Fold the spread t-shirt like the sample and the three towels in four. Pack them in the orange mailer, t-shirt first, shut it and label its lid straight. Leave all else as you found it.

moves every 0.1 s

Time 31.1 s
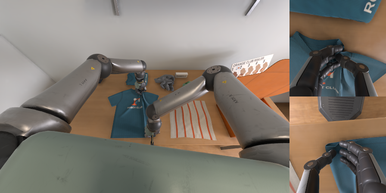C557 R513681289500600500400500500007t500488644i523513646m500512646r477512646e568568313 L492681378500600500600500500000t500503641i523502642m500488646r477501642e453567329 E507557

R500490499t500493501i500505500m500506500r500506500
R501489499t500498500i500501500m500502500r500502500
R500492499t500495500i500503500m500504500r500504500
Rt500498500i500501500m500501500r500501500
R500498499t500495500i500504500m500505500r500505500
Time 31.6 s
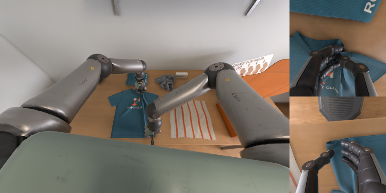C557 R513677289500600500400500500016t500483645i523516646m500516647r477516646e569566314 L492681378500600500600500500000t500503641i523502642m500488646r477501642e453567329 E507557

Rt500493500i500507500m500507500r500507500
R500499499t500490500i500510500m500510500r500510500
Rt500491500m500508500r500509500
hold
Rr500503500
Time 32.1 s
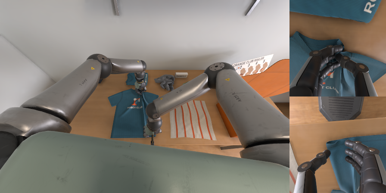C557 R513677289500600500400500500037t500472645i523526646m500526647r477527646e569565314 L492681378500600500600500500000t500503641i523502642m500488646r477501642e453567329 E507557

hold
Rt500499500i500501500m500501500r500501500
Rt500497500i500503500m500503500r500503500
R500499499
Rr500502500
hold
R499499499t500497500i500503500m500503500r500503500
Re498496501
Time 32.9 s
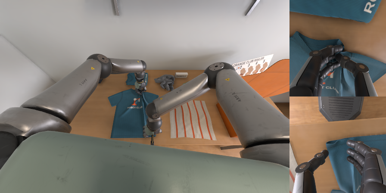C557 R513676289500600500400500500046t500468645i523531646m500531647r477531646e569565314 L492681378500600500600500500000t500503641i523502642m500488646r477501642e453567329 E507557

hold
Rr500501500
R500499499t500496500i500503500m500503500r500503500
Ri500503500m500503500
Rt500497500
Rt500499500r500501500
R499499499t500497500i500504500m500504500r500503500
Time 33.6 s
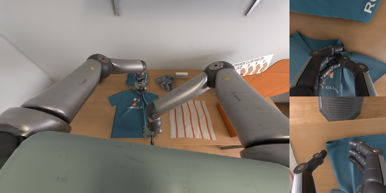C557 R513676289500600500400500500054t500463645i523535646m500535647r477535646e568564314 L492681378500600500600500500000t500503641i523502642m500488646r477501642e453567328 E507557

Rm500503500
Ri500503500
Ri500501500r500501500
Rt500496500i500503500m500503500r500504500
R499499499
Rm500503500r500503500
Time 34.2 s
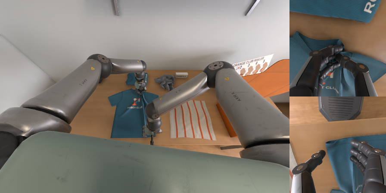C557 R512676289500600500400500500062t500459645i523539646m500539647r477539646e568564314 L492681378500600500600500500000t500503641i523502642m500488646r477501642e453567328 E507557

Rt500499500i500501500m500501500r500501500
Rt500497500i500503500m500504500r500503500
R499500499t500499500i500501500m500501500r500501500
Rt500496500i500504500m500504500r500504500
R499499499t500496500i500504500m500504500r500504500
hold
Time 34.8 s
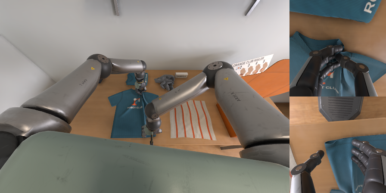C557 R512676289500600500400500500070t500456645i523543646m500543647r477543646e567565314 L492681378500600500600500500000t500503641i523502642m500488646r477501642e453567328 E507557

Rm500502500r500502500
hold
hold
Rt500498500i500501500m500501500r500501500
hold
hold
Rm500501500
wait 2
R500502500t500501500m500499500
R501504500t500502500i500498500m500498500r500498500
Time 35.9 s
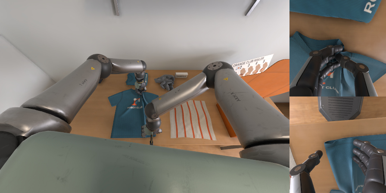C557 R512677289500600500400500500076t500452645i523546646m500546647r477546646e567565314 L492681378500600500600500500000t500503641i523502642m500488646r477501642e453567329 E507557

R502505501t500503500m500499500
R503506501t500504500m500498500
R503507501t500503500i500497500m500497500r500497500
R503507501i500498500m500498500r500498500
R503506501t500503500i500497500m500498500r500497500
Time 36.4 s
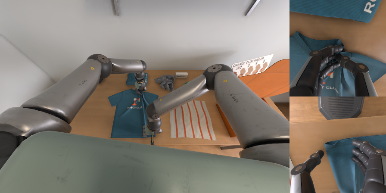C557 R513680290500600500400500500070t500456645i523543646m500543647r477543646e568567314 L492681378500600500600500500000t500503641i523502642m500488646r477501642e453567328 E507557

R502504500t500502500m500498500
Rt500504500
Rt500501500
Rt500501500i500498500m500498500r500498500
Rt500502500i500499500m500499500r500499500
Rt500504500i500498500m500498500r500498500
Rt500502500i500497500m500497500r500497500
Rt500502500i500498500m500498500r500498500
Rt500503500i500498500m500498500r500498500
Ri500498500m500498500r500498500
Rt500503500
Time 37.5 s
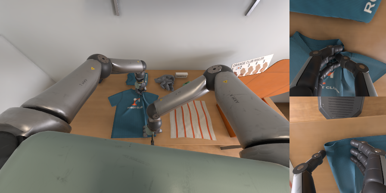C557 R513681290500600500400500500059t500462645i523539646m500539647r477539646e569568314 L492681378500600500600500500000t500503641i523502642m500488646r477501642e453567329 E507557

Rt500503500i500497500m500497500r500497500
hold
Rt500503500i500497500r500497500
Rm500497500
Rt500503500i500497500r500497500
Rm500497500
Rt500503500i500497500r500497500
Rm500497500r500497500
Rt500503500i500497500
Rm500497500r500497500
Rt500503500i500497500
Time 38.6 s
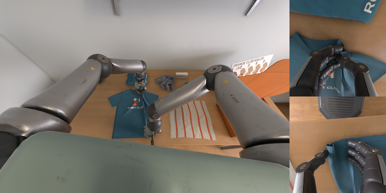C557 R513681290500600500400500500046t500469645i523532647m500533647r477532647e569568314 L492681378500600500600500500000t500503641i523502642m500488646r477501642e453567329 E507557

Rm500497500r500497500
Ri500498500
Ri500498500
Ri500498500m500498500r500498500
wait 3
Ri500498500m500498500r500498500
Rm500497500
Rt500501500
Rm500499500
Rt500504500i500498500m500498500r500498500
hold
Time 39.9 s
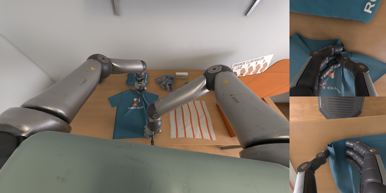C557 R513681290500600500400500500037t500473645i523527647m500528647r477528647e569568314 L492681378500600500600500500000t500503641i523502642m500488646r477501642e453567329 E507557

Rt500504499
Rt500503499i500498499m500498499r500498499
Ri500498500m500498500r500497500
Rt500502500
hold
Rt500502500i500499500m500498500
Ri500498500r500498500
Rt500502500
Ri500498500m500498500
Rt500502500r500498500
Ri500498500m500498500
hold
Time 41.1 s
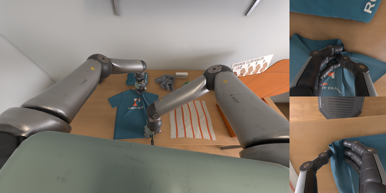C557 R513681290500600500400500500027t500479644i523523646m500523647r477523647e569568314 L492681378500600500600500500000t500503641i523502642m500488646r477501642e453567328 E507557

Rt500502500i500498500m500498500r500498500
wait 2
Ri500498500m500498500r500498500
Rt500501500
hold
Rt500502500r500498500
Ri500499500m500499500
Rm500498500
Ri500498500r500498500
Rt500501500
hold
Rt500502500i500499500m500499500
Ri500499500r500498500
Rm500498500
Ri500499500
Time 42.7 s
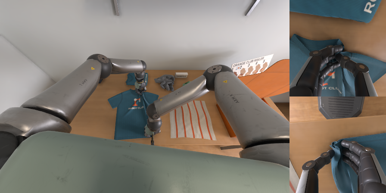C557 R513681290500600500400500500016t500484644i523517646m500517647r477518647e569568314 L492681378500600500600500500000t500503641i523502642m500488646r477501642e453567328 E507557

Rt500501500i500498500
Rt500503499m500498499r500497499
Rt500507498i500496499m500496499r500495499
Rt500511496i500494498m500494498r500493498
Ri500494498m500494498
Rt500508497i500495498m500495498r500495498
Ri500496499m500495499r500496499
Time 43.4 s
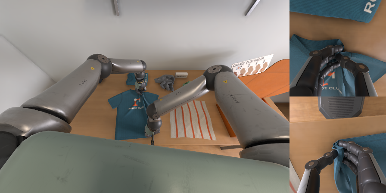C557 R513681290500600500400500500003t500492641i523511645m500513645r477512645e569568314 L492681378500600500600500500000t500503641i523502642m500488646r477501642e453567329 E507557

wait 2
Rt500505499i500498500
Rt500505498i500498500m500494498
Rr500498499
Rt500506498i500497500
Rr500497500
hold
Rm500493498
R500499499t500506497i500497499m500492498r500497499
R499496499t500507497 L499497498
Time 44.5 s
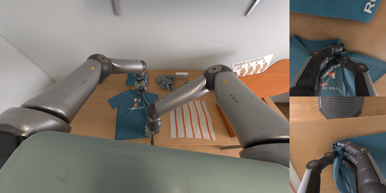C557 R513681290500600500400500500002t500494642i523507645m500513646r477508645e569568313 L492681378500600500600500500000t500503641i523502642m500488646r477501642e453567328 E507557

R498493500 L499494498
R496489500 L498491499t500482489r500504498
R495486499 L498489499t500482489m500519493
R494483499m500491497 L498487499
R494482499r500497499 L498486499
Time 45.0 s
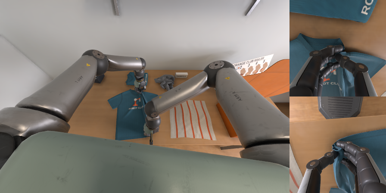C557 R511675290500600500400500500002t500494642i523506645m500513647r477507645e568564314 L491677378500600500600500500000t500502641i523502642m500488647r477503642e450563329 E507557

R494484500 L498487499t500482488i500505498m500520492r500504498
R495485500i500498499 L498488499
R496488499 L498490499t500483489
R497492499e497493501 L499493498
R499496499e498494501 Lm500521492
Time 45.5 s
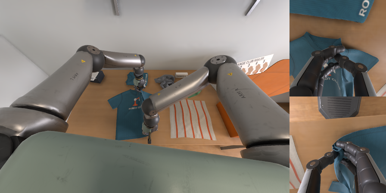C557 R508668291500600500400500500002t500494643i523506644m500513647r477506644e566559315 L490671378500600500600500500000t500500640i523507640m500487647r477505640e448559330 E507557

R500498499 L500498499t500483489
hold
Lm500522491
Lr500502500
Li500501500
Lm500523491
R500498499 L499498499r500502499
R498492499 L498493499t500483489
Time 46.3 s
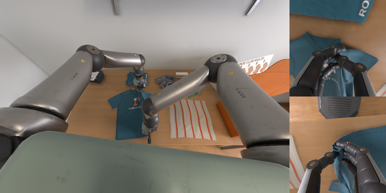C557 R508667291500600500400500500002t500494643i523506644m500513647r477506644e565558315 L490671378500600500600500500000t500499640i523508640m500486648r477506641e447559330 E507557

R495485499500499500500 L496486499500499500500
R491478500500498500500 L493479498500498500500
R490472501500497500500 L490474498500497500500i500501500
R490467501500497500500 L488470499500497500500m500524490
R491464501500497499500 L487467500500497500500
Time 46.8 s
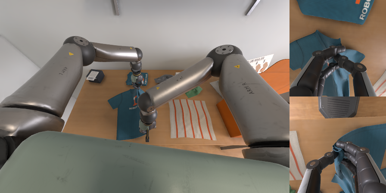C557 R504654291500600500400500496002t500494643i523506644m500513647r477506644e563550316 L486660378500600500600500504000t500499640i523508640m500486648r477507640e440551331 E507557

R495464500501496499500e496473499 L487466500500496500500r500501500
R498463501501495500500e500462497 L487465500500495500500
R500463503501493500500e500454494 L486465500501493500500
R502463505502491499500e504459493 L485464500502491500500t500483489
R503463506503491499500e510467493 L484464501503491500500
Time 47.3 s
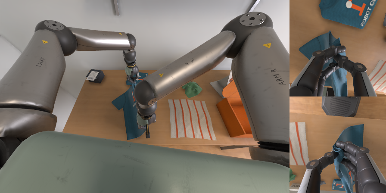C557 R502634293501600503401501484002t500494643i523506644m500513647r477506644e562529314 L478641379501600502599499516000t500499640i523509640m500486648r477508640e429539329 E507557

R504463508503491500500e513471491 L483465502503491500500
R505465511502490500500 L484466502502490500500m500525490
R507467513502490499500e513468487 L483467502502490500500t500483488i500501500
R508468514504489498500e510462483 L481468502504488499500r500501500
R508469516505487498500e511467483 L480468502505487498500
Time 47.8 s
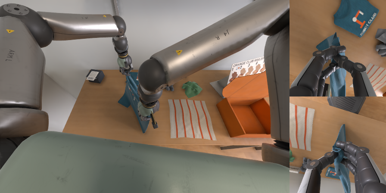C557 R505615300501600509406504466001t500494643i523505644m500513647r477506644e568511307 L468623381501600509594497534000t500498641i523509640m500485649r477508640e417530325 E507557

R510470519505486498500e517476485 L478469502505486498500
R512471523505486498500e519481486 L478470503505486499500e485481488
R514473526505486498500e519484486 L480473503505485499500e486481488
R515475527505486498500t500507497 L481475503505485498500e485488489
R513479527505486497500 L481479502504486498500e485494490
